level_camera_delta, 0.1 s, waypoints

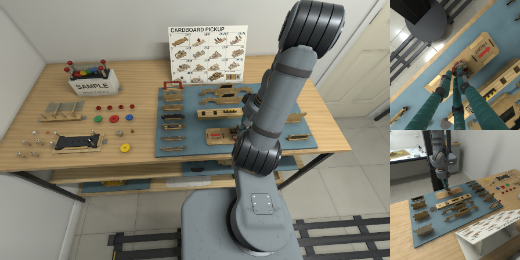R 214 694 438, -13 99 -1, -99 -13 -6, 16. Base. Camera 775, 0 84 54, 100 0 0

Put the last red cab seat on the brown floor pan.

R499507500499501498497
